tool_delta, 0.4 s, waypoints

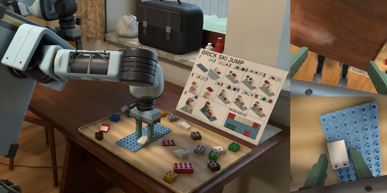R 10 677 1193, 0 100 0, -75 0 66, 42. L -320 466 1524, 0 100 0, 80 0 -60, 110. Base. Camera 711, 1 39 92, 100 -2 0

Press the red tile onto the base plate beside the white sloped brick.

R463526469500501552500 L500500500
